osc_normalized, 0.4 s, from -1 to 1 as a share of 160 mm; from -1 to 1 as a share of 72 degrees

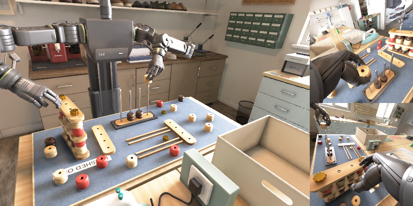R 512 -360 234, -32 34 -88, 72 69 0, 57, tips 12 4 105, 20 74 106, 5 74 105, -8 34 55, -18 32 50. L 429 72 246, -10 -42 -90, -97 25 -1, 30, tips 13 -15 104, 21 -57 105, 5 -58 105, -8 -36 47, -18 -35 43. Base. Camera 1161 -347 526, -75 48 -45, 51 86 5

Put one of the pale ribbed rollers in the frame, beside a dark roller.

[0.017, -0.157, -0.600, 0.013, 0.008, -0.104, -0.42, 0.000, 0.000, 0.000, 0.000, 0.000, 0.000, 0.000, 0.000, 0.000, 0.000, 0.000, 0.000, 0.000, 0.000, 0.000, 0.001, -0.002, 0.000, 0.000, 0.000, 0.000, 0.62, 0.000, 0.000, 0.000, 0.000, 0.000, 0.000, 0.000, 0.000, 0.000, 0.000, 0.000, 0.000, 0.000, 0.000, 0.000, 0.000, 0.000, 0.000]
